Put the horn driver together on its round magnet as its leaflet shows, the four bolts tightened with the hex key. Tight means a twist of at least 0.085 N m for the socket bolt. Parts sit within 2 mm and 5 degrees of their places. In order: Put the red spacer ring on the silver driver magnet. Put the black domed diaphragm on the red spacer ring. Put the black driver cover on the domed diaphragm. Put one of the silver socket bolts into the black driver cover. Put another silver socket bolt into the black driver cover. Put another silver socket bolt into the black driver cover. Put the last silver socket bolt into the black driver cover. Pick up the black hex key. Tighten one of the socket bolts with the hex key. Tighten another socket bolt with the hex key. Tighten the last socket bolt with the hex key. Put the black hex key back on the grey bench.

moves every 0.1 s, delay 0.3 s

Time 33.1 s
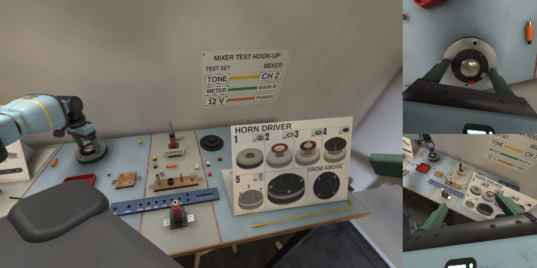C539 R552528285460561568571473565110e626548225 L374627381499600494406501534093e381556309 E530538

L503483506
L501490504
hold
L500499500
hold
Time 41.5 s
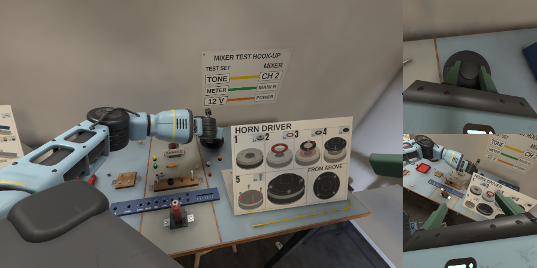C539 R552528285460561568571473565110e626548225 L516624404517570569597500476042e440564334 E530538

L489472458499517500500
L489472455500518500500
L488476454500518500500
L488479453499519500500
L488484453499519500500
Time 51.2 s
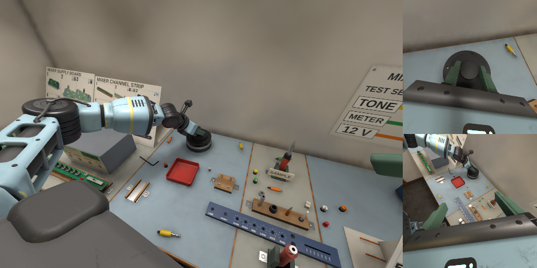C539 R552527285460561568571473565110e626548225 L500617400552570549569500427042e412556330 E530538

hold
hold
L499500499501500500500
hold
L500501500
L500501500500500501514
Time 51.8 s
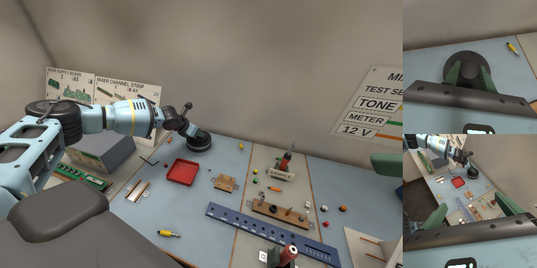C539 R552527285460561568571473565110e626548225 L500619400552570549569500427042e412557330 E530538

hold
hold
L500501500
L500499500
L498492498
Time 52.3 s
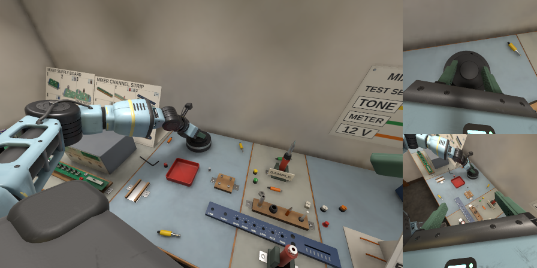C539 R552527285460561568571473565110e626548226 L500619400551570549569501427056e412557330 E530538

L496483496
L492478492
L488476489
L488481489e484489493
L492487492
L497494496
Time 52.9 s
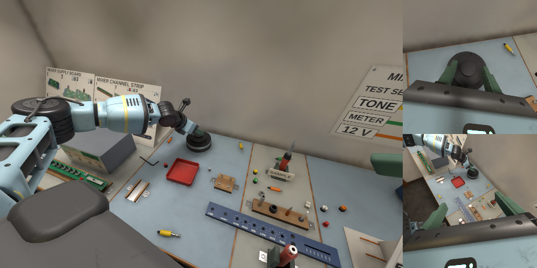C539 R552527285460561568571473565110e626548225 L497612397551570549569501427056e408554329 E530538

hold
L500500501
hold
L501499499500500499470
L503497491
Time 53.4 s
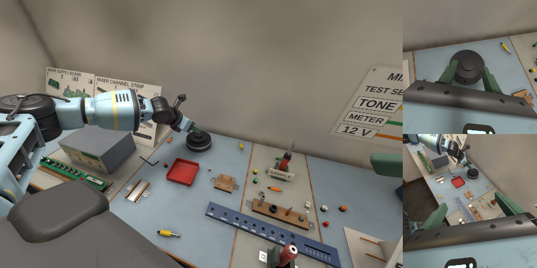C539 R552527285460561568571473565110e626548225 L494607395551570549569501427056e403551326 E530538

L506495482500499500500
L510492473500497500500
L514490465500497500500
L516490459500497500500
L517492455500496500500
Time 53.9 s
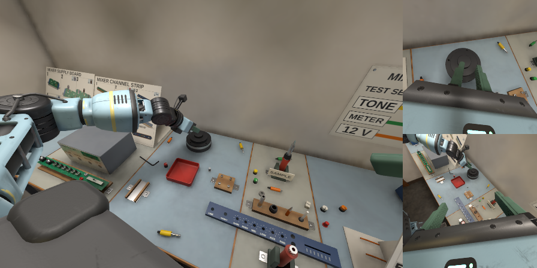C539 R552527285460561568571473565110e626548225 L496606389551570550570501428026e402551326 E530538

L518497453500496500500
L518504454500496500500
L517513456500496499500
L516519457500496499500e521510509
L516524459500496500500e526512511
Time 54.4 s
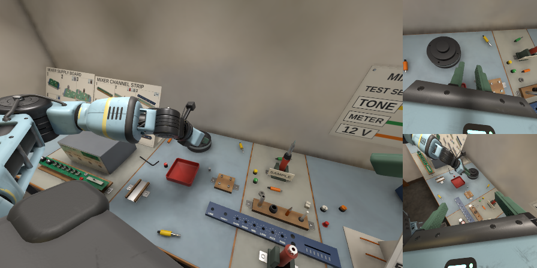C539 R552527285460561568571473565110e626548226 L505602366547570554575501433026e403551326 E530538

L515526461500497500500
L513525465499497500500
L511520471500498500500
L508515479500499500500
L505511485500499500500
